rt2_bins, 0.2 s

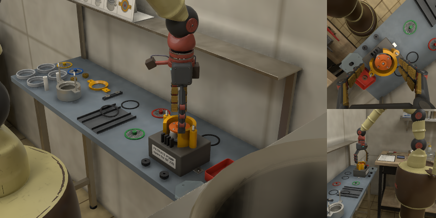R 496 -225 140, 0 0 -100, 87 49 0, 108. Camera -467 -687 748, 78 41 -48, 47 -88 0

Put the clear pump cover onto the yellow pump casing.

0 108 110 144 128 128 142 46
